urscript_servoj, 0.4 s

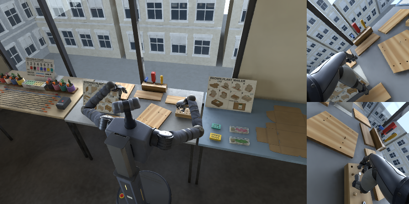R joints 59 33 -49 74 -99 74 141, 626 -160 873, 0 0 -100, 39 92 0, 9, tips 17 30 106, 18 64 108, 7 43 74, -10 40 66, -21 39 60. L joints 51 66 -17 129 70 -104 43, 445 316 1067, 0 0 -100, -100 0 0, 96, tips 15 12 123, 21 -106 124, 4 -106 125, -13 -107 122, -28 -104 102. Torso joints 642. Base. Camera -671 -554 2225, 66 34 -67, 39 -92 -8
servoj([1.0354, 0.5682, -0.8492, 1.2880, -1.7205, 1.2947, 2.4526]) # right
rq_move(232) # right
set_thumb([0.017, 0.030, 0.106]) # right
set_index([0.018, 0.064, 0.108]) # right
set_middle([0.007, 0.043, 0.074]) # right
set_ring([-0.010, 0.040, 0.066]) # right
set_little([-0.021, 0.039, 0.060]) # right
servoj([0.8924, 1.1435, -0.2930, 2.2457, 1.2279, -1.8078, 0.7493]) # left
rq_move(0) # left
set_thumb([0.015, 0.012, 0.123]) # left
set_index([0.021, -0.106, 0.124]) # left
set_middle([0.004, -0.106, 0.125]) # left
set_ring([-0.013, -0.107, 0.122]) # left
set_little([-0.028, -0.104, 0.102]) # left
set_torso([0.642])
set_base([0.000, 0.000, 0.0000])

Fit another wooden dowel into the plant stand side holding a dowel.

servoj([1.0103, 0.5639, -0.8549, 1.2745, -1.7269, 1.2679, 2.4302]) # right
set_thumb([0.017, 0.029, 0.107]) # right
set_middle([0.007, 0.043, 0.073]) # right
set_little([-0.021, 0.039, 0.059]) # right
set_base([0.000, 0.000, -0.0001])
